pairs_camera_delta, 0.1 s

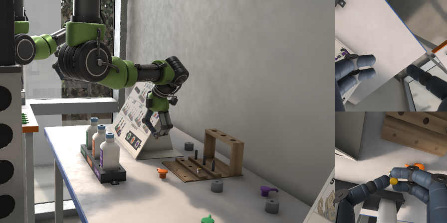R -39 82 1315, -4 98 19, 70 16 -69, 1, tips 0 -9 129, 12 9 131, -12 9 130. L -416 -131 1624, -5 98 20, -90 -13 41, 45, tips 0 32 130, 12 -31 131, -12 -31 131. Base. Camera 464, 5 -98 -20

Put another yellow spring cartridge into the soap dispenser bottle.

R: position x=-62 y=-31 z=-4 rotation rx=-0.1 ry=-0.1 rz=+0.4 grip=-1 thumb thumb_x=+0 thumb_y=+3 thumb_z=-2 index index_x=+0 index_y=-3 index_z=-1 middle middle_x=+0 middle_y=-2 middle_z=-1 | L: position x=+0 y=+0 z=+0 grip=-1 thumb thumb_x=+0 thumb_y=+0 thumb_z=+0 index index_x=+0 index_y=+0 index_z=-1 middle middle_x=+0 middle_y=+0 middle_z=-1 | base forward=+0 left=+0 turn_left=+0.0
